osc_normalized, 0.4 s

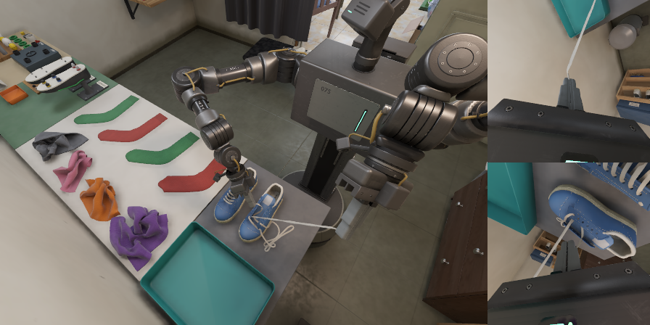R 509 -76 156, 10 57 -81, -74 -50 -44, 1. L 566 189 513, 69 6 -72, -58 64 -50, 0. Base. Camera 767 147 920, -41 -39 -83, -65 76 -4

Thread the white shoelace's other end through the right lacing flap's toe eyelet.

[0.169, -0.055, 0.160, -0.003, -0.460, 0.520, 0.99, 0.037, 0.255, 0.441, 0.103, -0.204, -0.103, 1.00, 0.000, 0.000, 0.000]
